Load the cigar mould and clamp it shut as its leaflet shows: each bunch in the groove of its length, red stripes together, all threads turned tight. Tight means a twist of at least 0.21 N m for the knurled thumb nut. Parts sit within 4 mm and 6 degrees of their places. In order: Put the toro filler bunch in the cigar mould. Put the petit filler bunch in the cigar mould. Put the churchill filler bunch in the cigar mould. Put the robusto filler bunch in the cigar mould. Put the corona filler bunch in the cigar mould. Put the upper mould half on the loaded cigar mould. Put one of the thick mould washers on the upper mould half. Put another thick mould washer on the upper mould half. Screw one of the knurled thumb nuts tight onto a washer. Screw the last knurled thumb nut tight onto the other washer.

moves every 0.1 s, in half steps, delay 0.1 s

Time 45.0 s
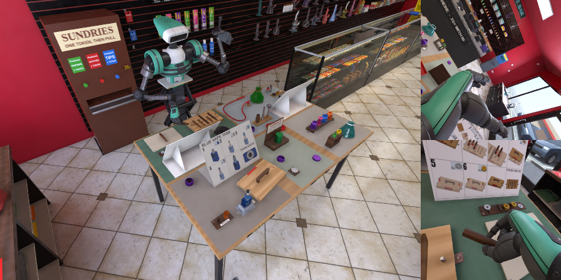C539 R436757618533594501503500400007t515530625i516560626m506544571r490540563l479539557e342724679 L518605678470486405407483532096t515512623i521394624m504394625r487393622l472396602e524691746

R554500526502412498500
R554498526502412498500
R556498526502412498500
R556498524502412498500
R556498524502412496500
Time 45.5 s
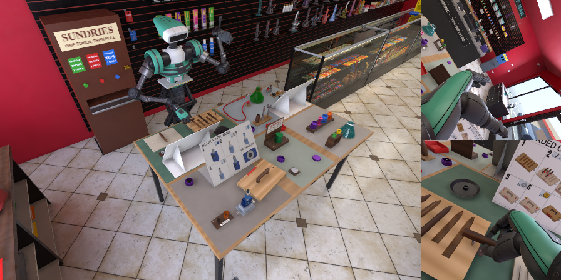C539 R450757626522594524572501431007t515530625i516560626m506544571r490540563l479539557e339713660 L518605678471486405407483532096t515512623i521394624m504394625r487393622l472396602e524691746

R556498526502412496500
R558498528502412498500
R560498528500412498500
R560498530500412498500
R560498532502412498500
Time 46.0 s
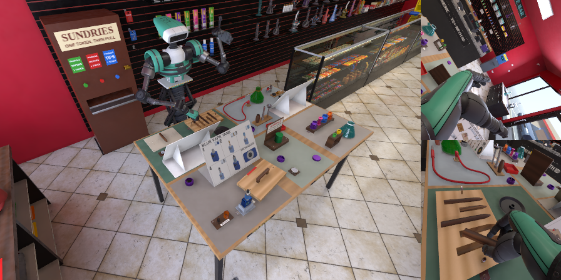C539 R463757634499594534600500501007t515530625i516560626m506544571r490540563l479539557e359711646 L518605678471486405407483532096t515512623i521394624m504394625r487393622l472396602e524691746

R558500530502416498500
R548510527500428498500
R535522521498446500500
R519528511498468500500
R508526505498486500500
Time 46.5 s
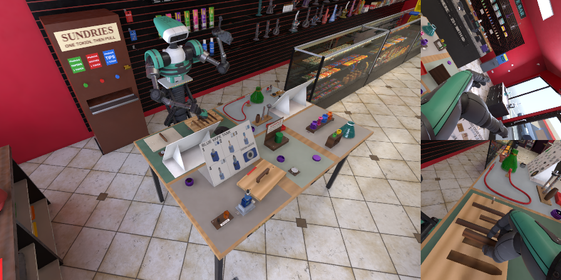C539 R475760640480594528581500559007t515530625i516560626m506544571r490540563l479539557e390708643 L519605678471486405407483532096t515512623i521394624m504394625r487393622l472396602e524691746

R500518502
hold
hold
hold
R502510500496502496500
R502518500491504491500
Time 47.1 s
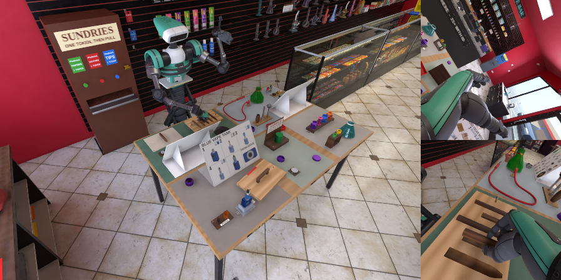C539 R475763640479594527579500562007t515530625i516560626m506544571r490540563l479539557e393708644 L519605678470486405407483532096t515512623i521394624m504394625r487393622l472396602e524691746

R500522500489504491500
R500518500490502493500
R500516502
R498510502498500498500
R498504504
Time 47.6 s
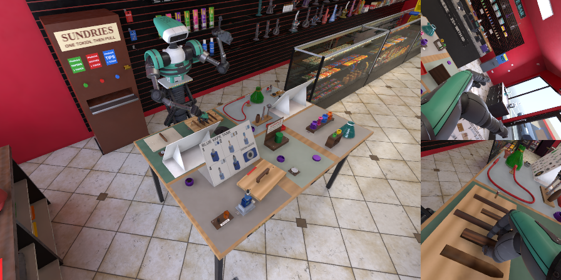C539 R476768640485597520580500560007t515530625i516560626m506544571r490540563l479539557e390710646 L518605678470486405407483532096t515512623i521394624m504394625r487393622l472396602e524691746

Ri500498499m500500499
R498500504t500501500i500499500
Rt500499500i500501500m500500501
R498500502t500498500i500501500m500500501
Rt500498500i500502500
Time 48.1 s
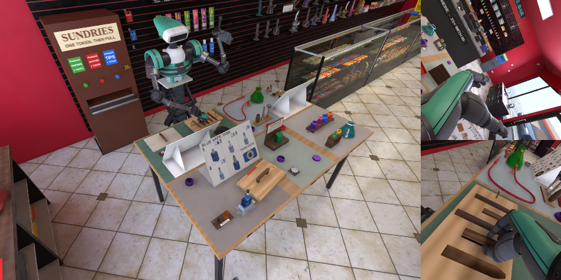C539 R475768641485597520580500560008t515530625i515561626m506544571r490540563l479539557e389711646 L518605678470486405407483532096t515512623i521394624m504394625r487393622l472396602e524691746

Rt500497500i499503500
R500500500t500496500i499507500r500500501
Rt500498500m500500501r500500502l500500501
Ri500504500l500500502
Rm500500502r500500502
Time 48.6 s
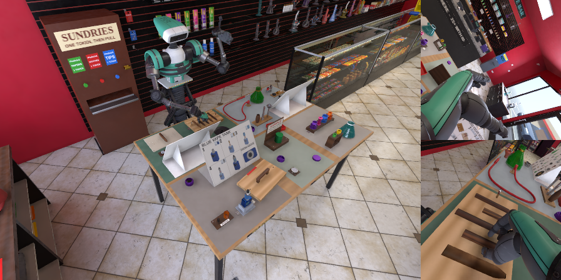C539 R475769641485597520580500560015t514525625i515566626m506544572r490540564l479539557e389711646 L519605678470486405407483532096t515512623i521394624m504394625r487393622l472396602e524691746

R500490500t501501500
R500478500r500500501
R492462495498500500500
R479448488496500498500
R454452473492500493500
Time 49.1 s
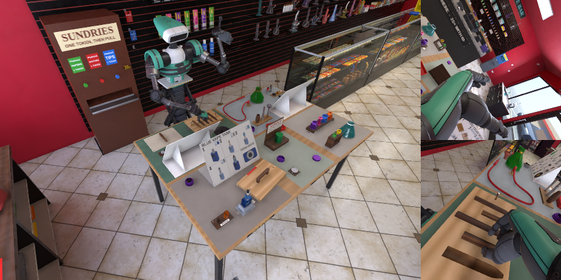C539 R475765641485597520580500560015t515526625i515567626m506544574r490540566l478539559e388710645 L519605678470486405407483532096t515512623i521394624m504394625r487393622l472396602e524691746

R425468455489500489500
R402486441485500487500
R390496434481500487500
R389500432481498487500
R389500432481498485500
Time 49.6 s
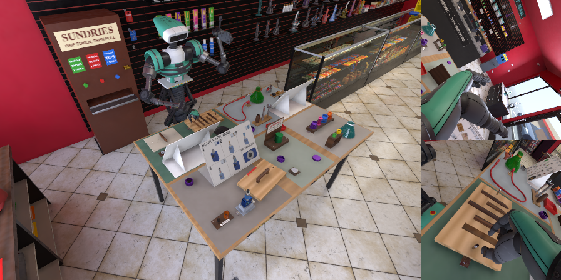C539 R459757631494599510580499560015t515526625i515567626m506544574r490540566l478539559e365708642 L519605678470486406407483532096t515512623i521394624m504394625r487393622l472396602e524691746

R389500432481498485500
R387500432479500486500
R387500432481500487500
R387500432481500485500e417442516
R389502432481500485500e427438517
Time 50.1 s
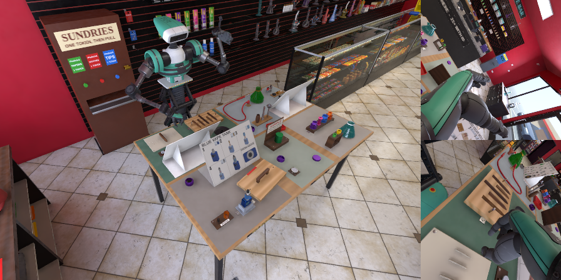C539 R427757611508599490580500560015t515526625i515567626m506544574r490540566l478539559e339698645 L519605678470486406407483532096t515512623i521394624m504394625r487393622l472396602e524691746

R389502432479500486500
R402512441483498489500
R423526452487498489500
R452534471490500493500
R477534486
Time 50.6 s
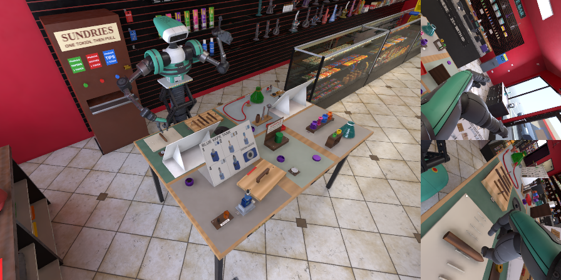C539 R404759596519595476579500561015t515526625i515567626m506544574r490540566l478539559e325687650 L518605678470486406407483532096t515512623i521394624m504394625r487393622l472396602e524691746

R494524496
R500510500
hold
hold
R500500500
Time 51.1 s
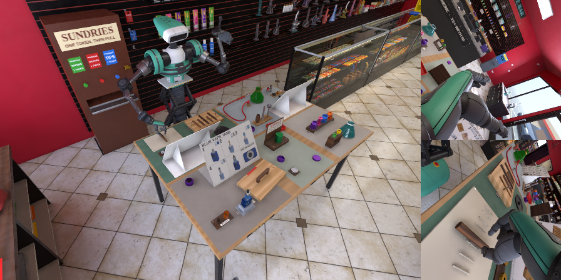C539 R399765593521594472579500561015t515526625i515567626m506544574r490540566l478539559e325689651 L519605678470486405407483532096t515512623i521394624m504394625r487393622l472396602e524691746

R500508500
R500516500
R500528502500498500500
R500536502
R500532500
R500522500t500505500i500496500
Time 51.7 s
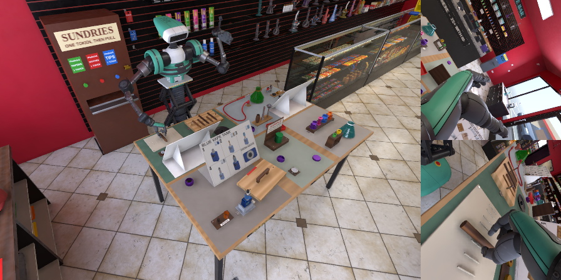C539 R399770593521594473579500561015t515526625i515567626m506544574r490540566l478539559e327693651 L519605678470486405407483532096t515512623i521394624m504394625r487393622l472396602e524691746

R500510500t500507500i500494500
R500504500i500494500
R500500500t500506500i501494500
Rt500502499i500497499
Rt500504499i500496499m500500499r500500499l501500499
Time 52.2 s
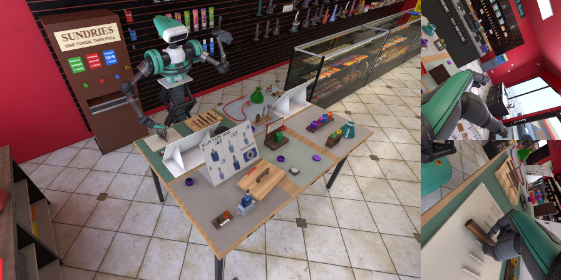C539 R399773593521594473579500561006t515532625i516562626m506544574r490540566l478539559e329695652 L518605678470486405407483532096t515512623i521394624m504394625r487393622l472396602e524691746

Rt500504498m500500498r500501498
R500498500m500499497l501500498
R500488500r500501498
R500472500
R502448500
R506432504e477450490
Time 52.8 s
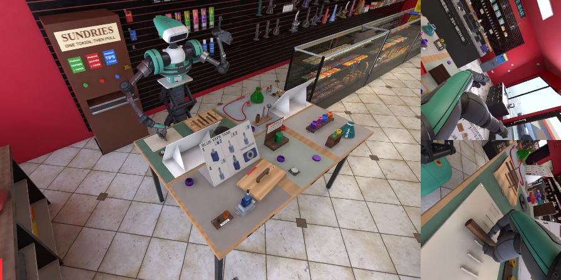C539 R399771593521594472579500561006t515532624i515562626m506543571r490541563l479539557e328694651 L519605678470486405407483532096t515512623i521394624m504394625r487393622l472396602e524691746

R523434516
R544448529
R571468547
R590486561
R603498570
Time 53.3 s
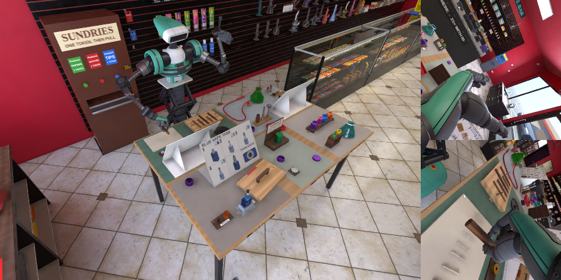C539 R407757598521594472579501561006t515532624i515562626m506543571r490541563l479539557e324685650 L518605678470486405407483532096t515512623i521394624m504394625r487393622l472396602e524691746

R605498572
R605498572
R605498570
R605498570
R605498572
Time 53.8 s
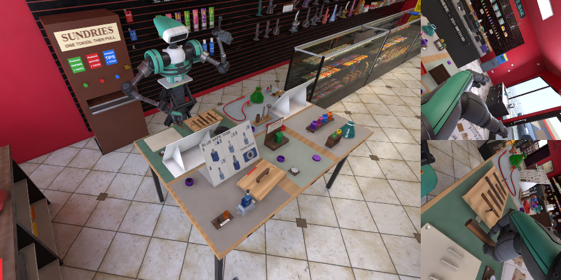C539 R434757616521594473579501561006t515532624i515562626m506543571r490541563l479539557e334697648 L518605678471486405407483532096t515512623i521394624m504394625r487393622l472396602e524691746

R603500572
R599502569
R582512556500502498500
R563524543
R536530525
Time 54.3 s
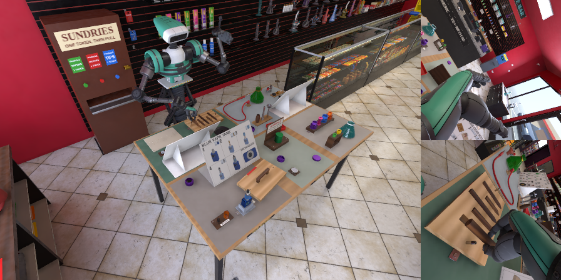C539 R460758633521594473579501561005t515532624i515562626m506543571r490541563l479539557e351710648 L519605678471486405407483532096t515512623i521394624m504394625r487393622l472396602e524691746

R513526511
R500516502
hold
R500500500
hold
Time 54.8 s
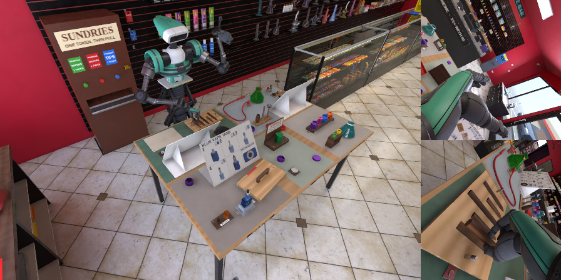C539 R465763636521594472579500561005t515532624i515562626m506543571r490541563l479539557e355713650 L518605678470486405407483532096t515512623i521394624m504394625r487393622l472396602e524691746

R500502500
R500510500496498498500
R500518498490498493500
R500522500491498491500
R498520502492500493500
R498514502494500496500
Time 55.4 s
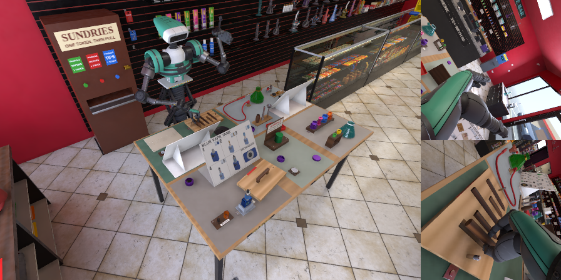C539 R465766635525592469579500562005t515532624i515562626m506543571r490541563l479539557e354714651 L519605678470486405407483532096t515512623i521394624m504394625r487393622l472396602e524691746

R498510502
hold
R498500502t500502500i500497499m500500499
R498498504t500501500i500499500
R498500504t500499500i500501500m500500501
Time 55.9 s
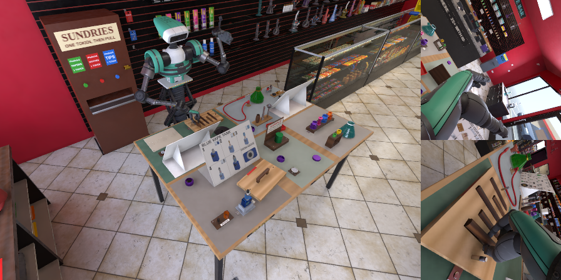C539 R464768636526590466579500562006t515532624i515562626m506543571r490541563l479539557e353715652 L519605678470486405407483532096t515512623i521394624m504394625r487393622l472396602e524691746

Ri500502500m500500501
Rt500498500i500502500
Rt500497500i499503500
Rt500495500i499506500r500500501
Rt500497500i500504500m500500501r500500502l500500501
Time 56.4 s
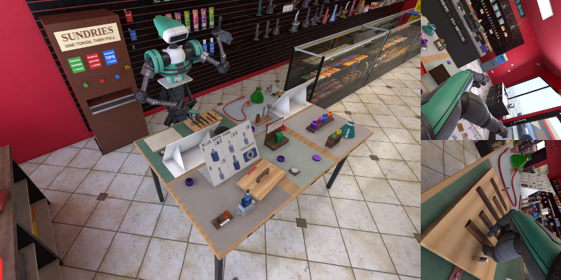C539 R464768636526590466579500562009t515530625i515564626m506543572r490541563l479539557e353715653 L519605678470486405407483532096t515512623i521394624m504394625r487393622l472396602e524691746

Rm500500502l500500502
R500496500
R500490500t500499500r500499501
R498478498t500497500i499501500m500500501r500499501l500500501
R496460496t500492500i499507499
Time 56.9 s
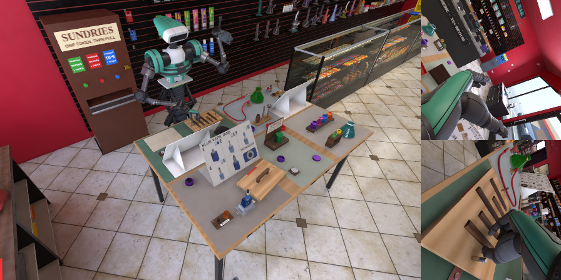C539 R464768636526590466579500562014t515527625i515568626m506543573r490541565l479539559e353714652 L519605678470486405407483532096t515512623i521394624m504394625r487393622l472396602e524691746

R491442487500502500500t500487500i500512499
R480428474502504502500t500483500i500517500
R465420459502506502500t500482500i500518500
R452416442502508502500t500481500i500518500
R445416432504510504500t500482499i500516499
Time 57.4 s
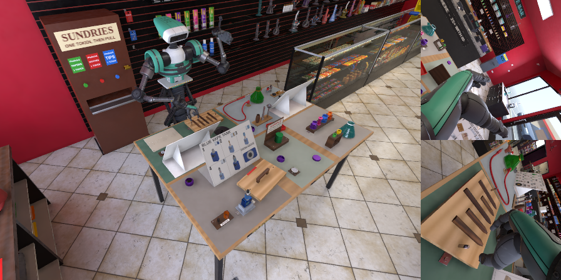C539 R460753631525591466580500560040t515509625i515586626m506543574r490540566l479539560e348708648 L519605678470486405407483532096t515512623i521394624m504394625r487393622l472396602e524691746

R439416425504510504500t501484498i501514498
R437416423504510504500
R437414423504512504500
R439414423504512504500t500499500
R437414423504512504500
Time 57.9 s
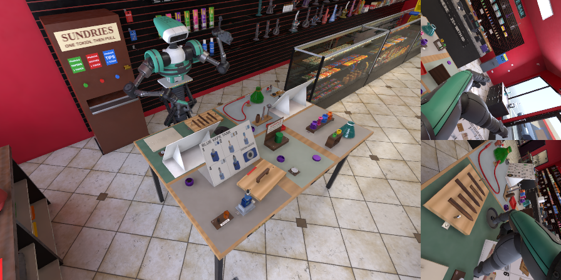C539 R444731613519592467585501552071t515488623i516605624m506543574r490540566l479539560e338694643 L519605678470486405407483532096t515512623i521394624m504394625r487393622l472396602e524691746

R437416423504510504500
R437416421504510504500
R437416423504512502500
R437414423502512502500
R437416423502512504500
